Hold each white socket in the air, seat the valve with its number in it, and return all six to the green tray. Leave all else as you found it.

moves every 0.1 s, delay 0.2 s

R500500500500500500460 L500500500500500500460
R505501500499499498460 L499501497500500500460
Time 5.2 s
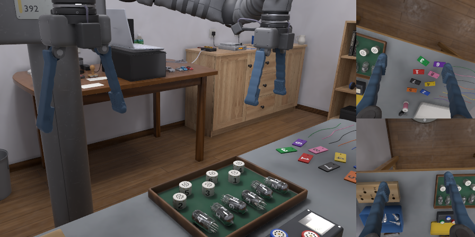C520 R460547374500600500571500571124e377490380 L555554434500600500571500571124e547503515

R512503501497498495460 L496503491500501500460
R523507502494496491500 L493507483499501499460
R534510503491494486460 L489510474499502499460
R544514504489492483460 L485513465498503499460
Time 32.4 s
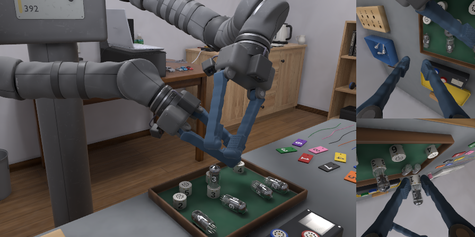C520 R531573388580554475539484591023e395531406 L518556361473580447581549533027e531518478

R502523499490503501510 L517514503510487486500
R500522499 L515512503509488487500
R500517500 L512509502507490489500
L508506501505493493500
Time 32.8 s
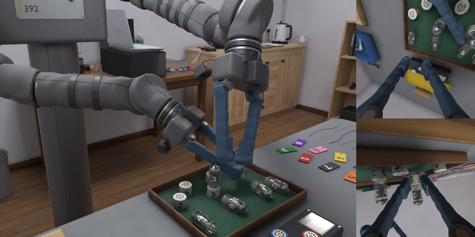C520 R533580388578550463543499590024e399536414 L523561362493588454581532549027e531516475

R499506500
hold
hold
hold
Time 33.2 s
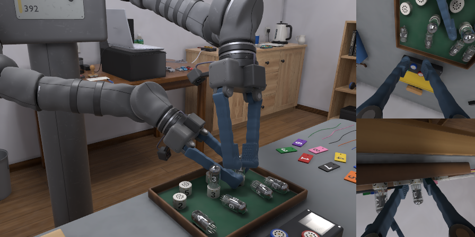C520 R533583388578550462544500590034e400537416 L526563362503591458579524557027e530514472

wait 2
R497497501 L501495501502498497503
R494493503 L503492501503496495503
R489488505 L505497502506493492503
R485485506500501500495 L506507503507490490503
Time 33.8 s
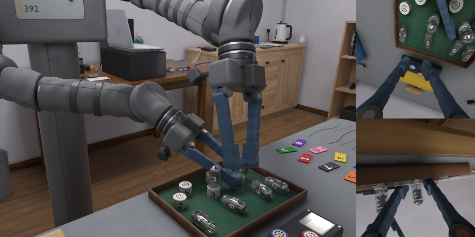C520 R533583388578550462544500590034e400537416 L526563363505591459578522558027e529514472

R481483506501503500500 L506521503508490489500
R478483505501506500500 L505530503507490490500
R476486502500507500500 L504535502506492492500
R476491499500508500500e483513502 L503534502504494494500
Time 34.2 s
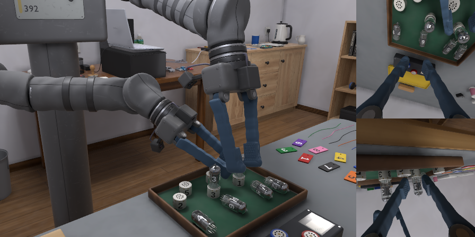C520 R528578390577550461545500589029e395540414 L528565363518593467574509566030e527512468

R480499497500507500500e488511504 L501529501503496495500
R487505498500506500500e493508505 L501524501
R493507499500504500500 L500515500
L500508500
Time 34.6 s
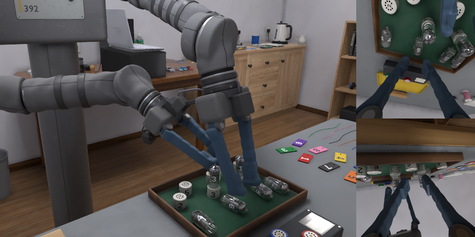C520 R521576390574550455552500585029e389544415 L529576364526593473570501572030e523515464

hold
hold
hold
R500506500 L500506500
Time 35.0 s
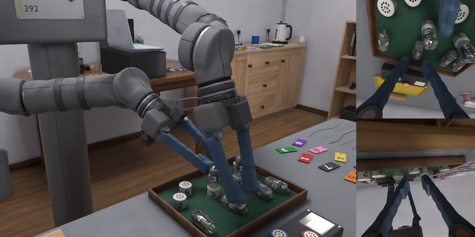C520 R519577390573550453554500584029e389545416 L529578364527593474569500572030e522517464

R500511500 L501511500
R500515500 L500515500
R500515500 L500515500
R500513501 L500512500
R500510500 L500509500
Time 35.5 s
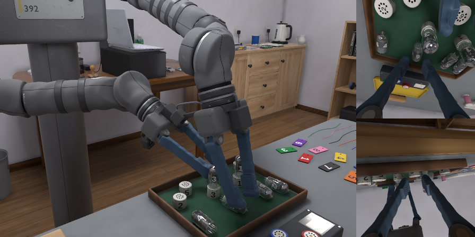C520 R520580390573550453554500584029e389546417 L529581364527593474569500572030e521518464

L500506500
R500503500500501500500
hold
hold
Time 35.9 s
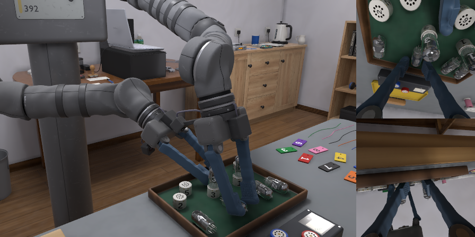C520 R520583390573550453554500584029e389547418 L529584364527593474569500572030e520519464

hold
R500500500500500500471 L500500500501500500470
hold
hold
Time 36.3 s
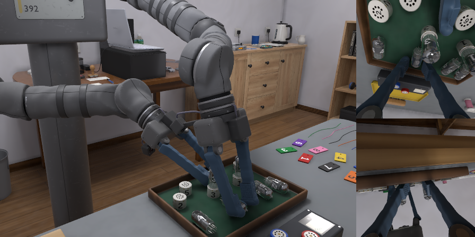C520 R519584390572550452555500583029e389547419 L529585364527593474569500572030e520519464

hold
L500500500
hold
hold
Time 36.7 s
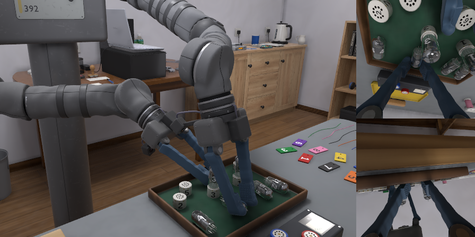C520 R520584390572550452555500583024e389547419 L529585364527593474570500572021e520519464

hold
R500493500 L500493500
R500486500 L500486500499500500500
R499478503503498499500 L501477497497502502500
R498475508507496498500e491493484 L502471494495504505500
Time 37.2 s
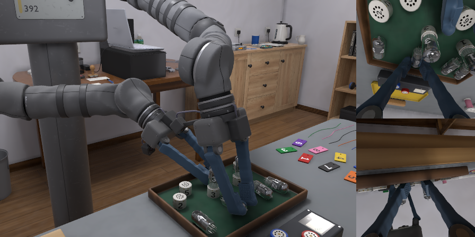C520 R520583390572550453555500583024e389547418 L529584364527593474569500572020e520519463

R496473512513492497500e486490478 L504466491491508509500
R494472516517490496500e482487473 L504460490488511513500
R494470518520488496500 L504456492486513515500
R494469518521487496500 L504451494485514516500
